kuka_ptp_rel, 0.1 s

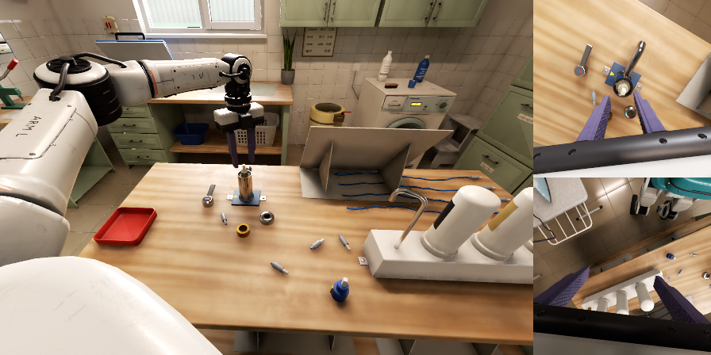R joints 154 33 -126 72 -43 112 -149, 418 -268 480, 0 0 -100, 0 100 0, 128. L joints 110 52 -113 67 -75 88 80, 543 423 173, 0 -1 -100, 92 -39 0, 46. Torso joints 390. Head 35 38. Camera 141 50 532, 64 45 -62, 58 -82 0

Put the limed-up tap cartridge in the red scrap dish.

L: PTP_REL {A1 -1.47, A2 0.10, A3 0.10, A4 -0.12, A5 -0.23, A6 -1.31, A7 -3.29}
